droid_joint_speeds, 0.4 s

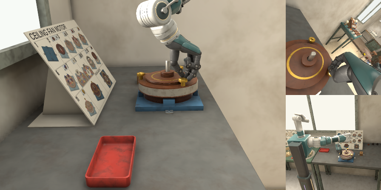R joints 80 60 -107 101 -90 102 16, 380 -329 102, 0 0 -100, -89 -46 1, 0, tips 29 50 116, 23 60 124, 6 61 124, -10 40 61, -21 40 55. Torso joints 766. Base. Camera 458 461 332, 6 -94 -34, -100 -5 -4

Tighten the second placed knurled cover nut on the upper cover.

[0.10, 0.04, -0.04, 0.06, 0.05, 0.04, 0.01, 0.53, -0.008, -0.023, 0.001, 0.000, 0.017, 0.001, 0.000, 0.012, 0.000, 0.000, 0.000, 0.000, 0.000, 0.000, 0.000, -0.001, 0.001, 0.000, 0.007]
